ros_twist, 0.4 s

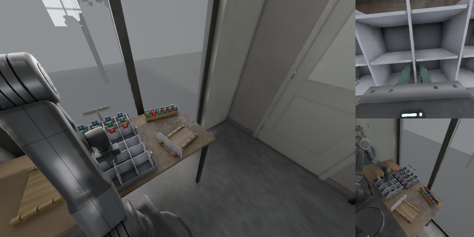R 420 -107 67, -1 0 -100, -25 -97 1, 25. Base. Head -49 38. Camera -112 -65 702, 52 -59 -62, -75 -66 0

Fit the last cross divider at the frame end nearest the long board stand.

twist: {linear: {x: 0.000, y: -0.002, z: 0.024}, angular: {x: 0.00, y: -0.03, z: 0.00}}
gripper: {position: 0.025}
cmd_vel: {linear: {x: 0.000, y: 0.000}, angular: {z: 0.000}}
head: {pan: 0.00, tilt: 0.00}
